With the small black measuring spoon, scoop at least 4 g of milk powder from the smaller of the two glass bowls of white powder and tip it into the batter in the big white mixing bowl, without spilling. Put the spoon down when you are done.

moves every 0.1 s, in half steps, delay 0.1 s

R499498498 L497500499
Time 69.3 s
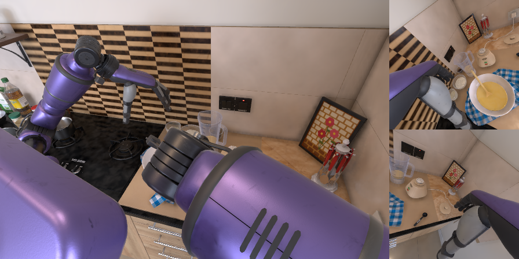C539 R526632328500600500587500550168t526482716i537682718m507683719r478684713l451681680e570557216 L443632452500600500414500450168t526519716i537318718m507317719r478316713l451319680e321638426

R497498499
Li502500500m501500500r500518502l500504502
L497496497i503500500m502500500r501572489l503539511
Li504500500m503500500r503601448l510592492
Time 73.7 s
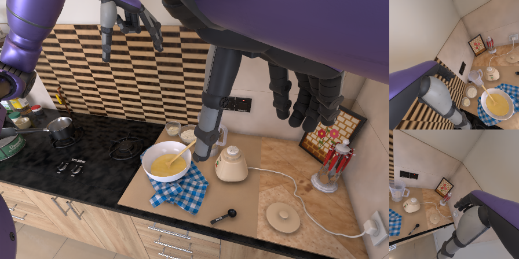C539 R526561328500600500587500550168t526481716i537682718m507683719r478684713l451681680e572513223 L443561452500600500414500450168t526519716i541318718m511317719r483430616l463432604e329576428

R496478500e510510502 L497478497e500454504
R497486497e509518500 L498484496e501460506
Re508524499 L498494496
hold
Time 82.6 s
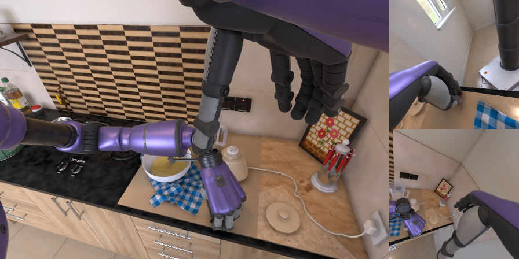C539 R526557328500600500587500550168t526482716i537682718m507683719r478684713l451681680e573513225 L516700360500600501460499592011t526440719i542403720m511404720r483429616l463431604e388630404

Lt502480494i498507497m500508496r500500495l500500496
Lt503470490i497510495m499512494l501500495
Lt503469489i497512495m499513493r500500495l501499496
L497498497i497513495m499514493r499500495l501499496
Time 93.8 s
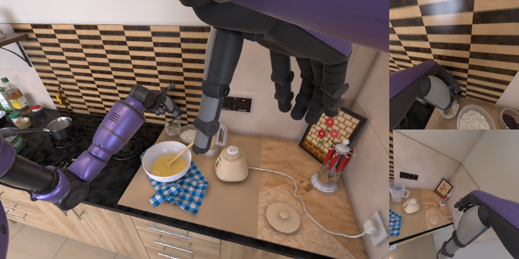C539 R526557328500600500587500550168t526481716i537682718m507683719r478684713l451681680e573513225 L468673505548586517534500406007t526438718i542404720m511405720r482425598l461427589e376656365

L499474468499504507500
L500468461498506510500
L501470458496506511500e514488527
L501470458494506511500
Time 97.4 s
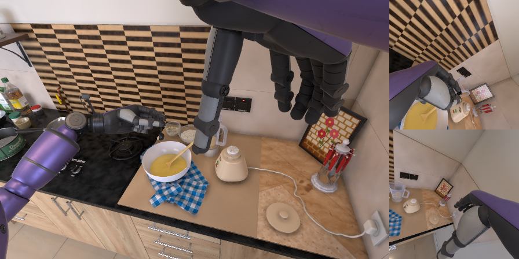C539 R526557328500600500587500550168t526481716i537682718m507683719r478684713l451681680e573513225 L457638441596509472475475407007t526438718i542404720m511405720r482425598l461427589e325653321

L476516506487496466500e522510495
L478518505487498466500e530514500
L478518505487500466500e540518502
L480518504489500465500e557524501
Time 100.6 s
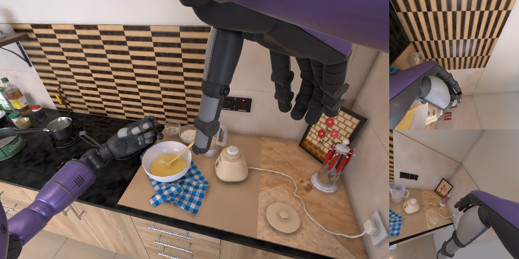C539 R526557328500600500587500550168t526481716i537682718m507683719r478684713l451681680e573513225 L446643444581447477461479410007t526438718i542404720m511405720r482425598l461427589e343660313

hold
hold
hold
hold
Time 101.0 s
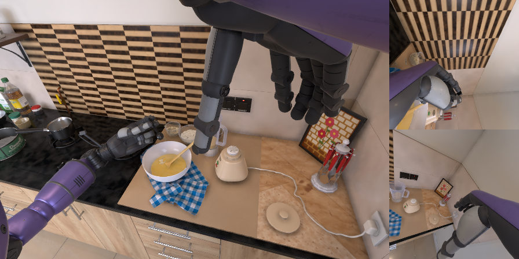C539 R526557328500600500587500550168t526481716i537682718m507683719r478684713l451681680e573513225 L446643444581447477461479410007t526438718i542404720m511405720r482425598l461427589e343660313

hold
hold
L503492521503492512500
L507484541509482525500
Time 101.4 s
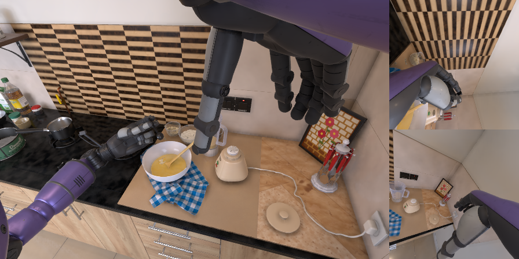C539 R526557328500600500587500550168t526481716i537682718m507683719r478684713l451681680e573513225 L446643444581447477461479410007t526438718i542404720m511405720r482425598l461427589e343660313

L506478550513478529500
L506482550510478528500
L509482551508478529500
L513482549508476529500
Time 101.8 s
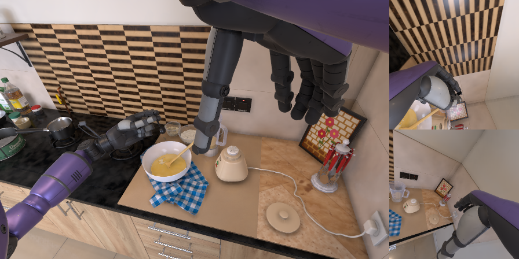C539 R526557328500600500587500550168t526481716i537682718m507683719r478684713l451681680e573513225 L449641455592465485477480405007t526438718i542404720m511405720r482425598l461427589e337658316

L513484549508476529500e429468562
L512486547508476527500e410454579
L509490535504480520500e428458575
L506494524502486514500e449466564
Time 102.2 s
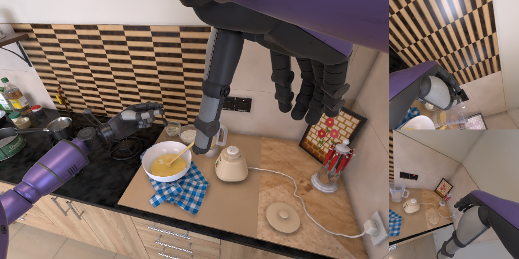C539 R526557328500600500587500550168t526481716i537682718m507683719r478684713l451681680e573513225 L453639467599486499496483401007t526438718i542404720m511405720r482425598l461427589e323652325

L504498518501490513500e453464567
L505494515504492509500e468470562
L503494516504492509500e505496541
L505498522503490512500e573542503
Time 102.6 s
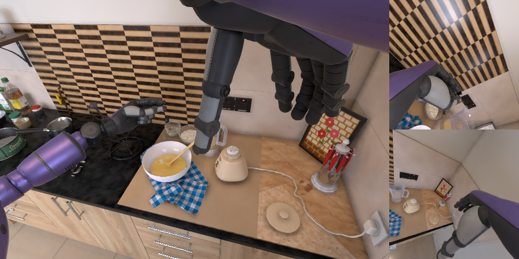C539 R526557328500600500587500550168t526482716i537682718m507683719r478684713l451681680e573513225 L455638473600495507506486401007t526438718i542404720m511405720r482425598l461427589e311644334

L509502531504488518500e638580472
L514504537504484520500e666588471
L517512545503480523500e679578480
L519526553505476526500
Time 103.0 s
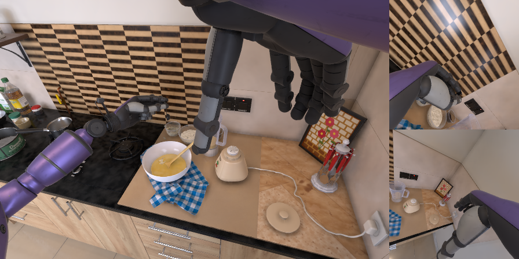C539 R526557328500600500587500549168t526482716i537682718m507683719r478684713l451681680e572513225 L458639480599507515516490402007t526438718i542404720m511405720r482425598l461427589e327653331

L520538557505476526500
L523550553503476527500t503472490i498513495
L524556549504478524500
L522560545503478521500
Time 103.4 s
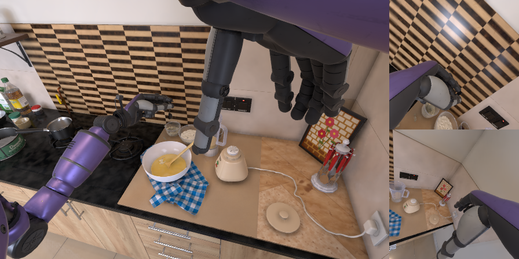C539 R526557328500600500587500549168t526481716i537682718m507683719r478684713l451681680e572513225 L461648493592526530532498405007t526438718i542404719m511405720r482425598l461427589e357663329

L518560540502480519500
L515558535501482517500
L510556528501486513500
L505554522502488505500
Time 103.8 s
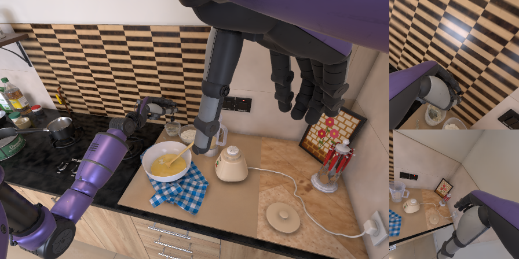C539 R526557328500600500587500549168t526481716i537682718m507683719r478684713l451681680e573513225 L465661503583538542543505410007t527438718i543404719m511405720r482425598l461427589e379665328

L497550512503492497500
L493548503502496490500
L489544500503496488500
L488538499503498486500
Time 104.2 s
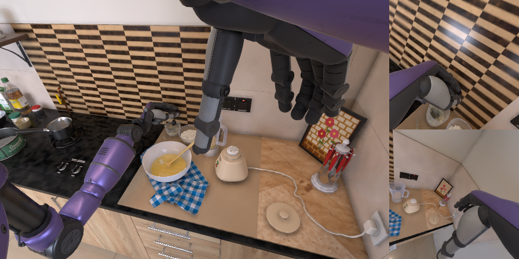C539 R526557328500600500587500550168t526482716i537682718m507683719r478684713l451681680e573513225 L465672507581536546547507412007t527438718i543404719m511405720r482425598l461427589e383665327

L491532495501498488500
L491526495502498490500
L491520495
L489516496
